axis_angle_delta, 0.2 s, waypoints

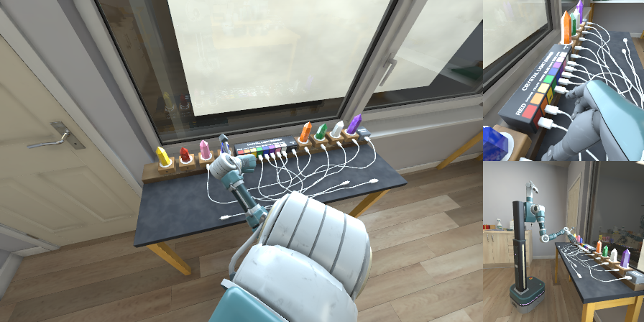R 373 -526 95, 44 -43 -79, -70 -71 0, 70, tips 15 -11 123, 15 104 124, 6 44 74, -10 40 66, -21 39 59. Base. Head -58 48. Camera 94 -71 694, 36 -56 -75, -84 -54 0

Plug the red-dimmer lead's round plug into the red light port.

position: -0.5 -0.2 0.0; rotation: 0.22 0.81 0.54 0.5; gripper: 7.0; thumb: 0.0 0.0 0.0; index: 0.0 -0.1 0.0; middle: 0.0 0.0 0.0; little: 0.0 0.0 0.0
